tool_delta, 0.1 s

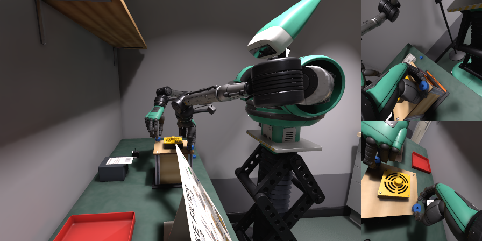R -111 256 890, 1 100 2, -40 2 -92, 30, tips 16 24 124, 24 69 125, 6 69 126, -10 40 65, -22 40 56. L 41 269 765, 0 100 0, -19 0 -98, 20, tips 14 -29 125, 23 -64 125, 6 -63 125, -10 -43 56, -22 -42 51. Base. Camera 450, 0 21 98, 100 0 0

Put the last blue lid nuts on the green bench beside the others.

R500500491500500509499t500500500i500499500m500500500r500500501l500500501 L500500500500500500485t501489497i500506498m500504499r500500500l500500500 B500500500
